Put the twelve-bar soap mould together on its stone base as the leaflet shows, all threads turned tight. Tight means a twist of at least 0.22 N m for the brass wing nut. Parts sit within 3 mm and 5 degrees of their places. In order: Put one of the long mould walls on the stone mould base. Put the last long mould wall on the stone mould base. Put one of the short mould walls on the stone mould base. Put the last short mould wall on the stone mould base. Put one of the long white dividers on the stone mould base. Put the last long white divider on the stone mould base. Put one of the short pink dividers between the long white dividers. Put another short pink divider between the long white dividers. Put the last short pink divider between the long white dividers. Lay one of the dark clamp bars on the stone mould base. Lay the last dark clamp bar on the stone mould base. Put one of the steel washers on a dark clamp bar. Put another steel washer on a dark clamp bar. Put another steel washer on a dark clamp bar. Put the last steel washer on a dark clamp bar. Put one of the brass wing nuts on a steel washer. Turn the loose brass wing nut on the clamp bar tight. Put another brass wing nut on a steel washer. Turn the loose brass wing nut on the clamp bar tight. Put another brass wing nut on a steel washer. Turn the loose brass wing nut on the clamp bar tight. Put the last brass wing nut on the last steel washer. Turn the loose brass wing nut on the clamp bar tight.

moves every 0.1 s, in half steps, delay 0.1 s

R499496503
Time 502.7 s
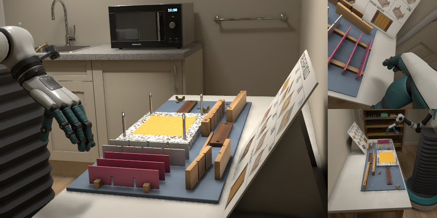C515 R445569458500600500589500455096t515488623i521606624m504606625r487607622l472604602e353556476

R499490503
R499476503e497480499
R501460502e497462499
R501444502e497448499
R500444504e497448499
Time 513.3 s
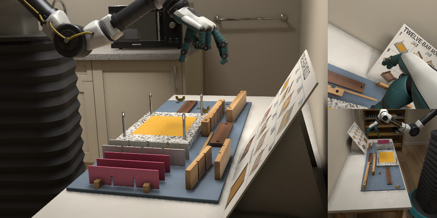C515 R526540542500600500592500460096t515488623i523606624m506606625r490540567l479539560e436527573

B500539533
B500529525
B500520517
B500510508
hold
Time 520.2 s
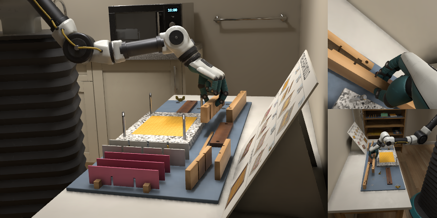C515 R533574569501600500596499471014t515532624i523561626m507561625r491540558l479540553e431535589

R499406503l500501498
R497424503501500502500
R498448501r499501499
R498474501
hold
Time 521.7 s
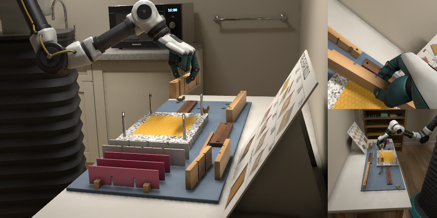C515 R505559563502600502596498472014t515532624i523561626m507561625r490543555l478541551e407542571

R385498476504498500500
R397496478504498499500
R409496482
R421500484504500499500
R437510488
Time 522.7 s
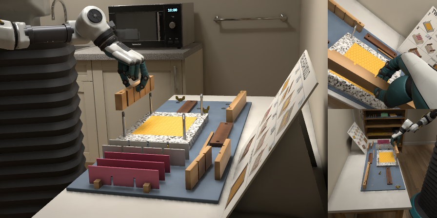C515 R474562556504600506596498473014t515532624i523561626m507561625r490543555l478541551e373514530

hold
hold
hold
R506498504
R506500504
hold
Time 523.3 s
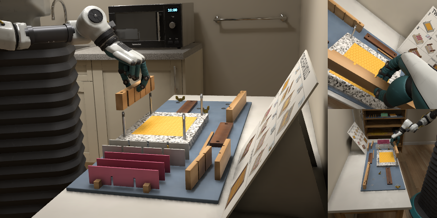C515 R475562556503600506596498473014t515532624i523561626m507561625r490543555l478541551e374516532

hold
hold
R501500504
R501504504
R501506504
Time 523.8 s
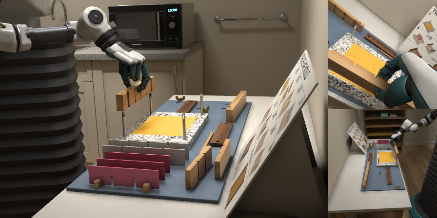C515 R475563556503600506596498473014t515532624i523561626m507561625r490543555l478541551e373517532

R501506502
R501504502
R501504504
R501508504
R501510504
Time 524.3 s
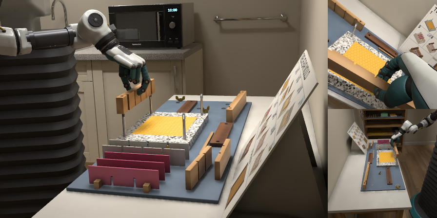C515 R475565556503600506596498473014t515532624i523561626m507561625r490543555l478541551e373519534

R501508504
hold
hold
hold
R501512502
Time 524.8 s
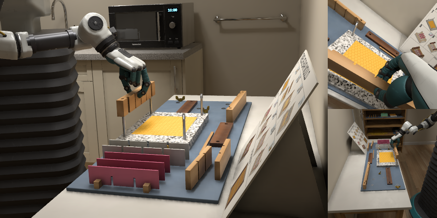C515 R475566556503600506596498473014t515532624i523561626m507561625r490543555l478541551e372522537

R499530503
R500542504
R501542504502500499500
R501542504
R499542503
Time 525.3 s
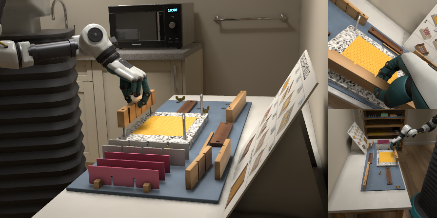C515 R475576556503600506596498473014t515532624i523561626m507561625r490543555l478541551e370531546

R499534503
R500524504t502520493i499489496m499490496
R501514504t501507498i500496499m499497499
Rt500499500i500501500m500501500
Rt500497500i499503500m500503500
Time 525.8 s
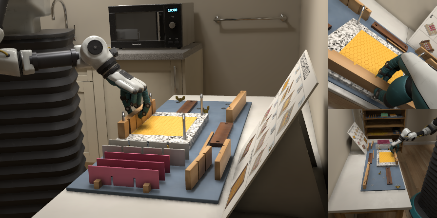C515 R475582556504600506596498473016t515531624i524562626m507562625r490543555l478541551e369535551

Rt500496500i499505500m501505500
Rt500494500i500506500m500506500r500498504l500499502
Rt500496500i501504500m500504500l500498505
Rm499501500r500498507l500499504
R501486502r500500504
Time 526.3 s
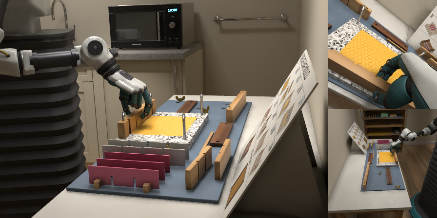C515 R475582556504600507596498473029t515525624i524569626m507569625r490541560l478540555e369535551

R501466502r500500502l501500502
R501452502r500500502
R501450502l500500502
R501462502t500501500r500500502l500500502
R501478502r500500502
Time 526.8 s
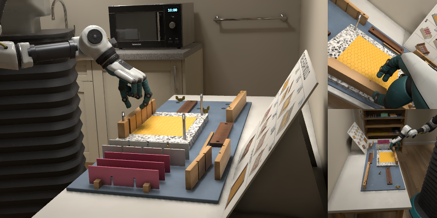C515 R475573556504600506596498473028t515525624i524569626m506568625r490541564l478540558e370528543

R500492504
Rr500499501
R501498504l500499501
B500500501
B501499509
B503498525
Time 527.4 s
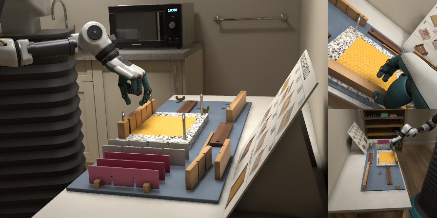C515 R475572557504600507596498474028t515526624i524569626m506568625r490540566l478539560e371528542

B505497541
B507497554
B508496563
B508496565
R500498504498500501500 B508496564
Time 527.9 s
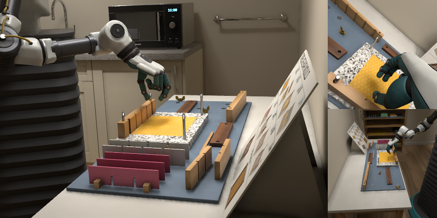C515 R493572575502600507600498492028t515526624i524569626m506568625r490540566l478539560e396528542

R499498503 B507496555
B505497543
B503498527
R496496501
hold
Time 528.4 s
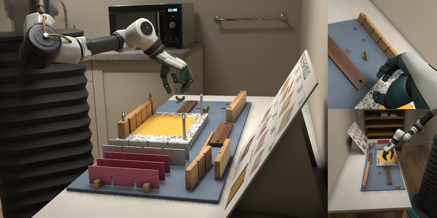C515 R506573594501600506600499509028t515526624i524569626m506568625r490540566l478539560e413528545

hold
hold
hold
R506498504t500498500i500501499m500502500
R529500508498506501500t500496500i500504499m500504500
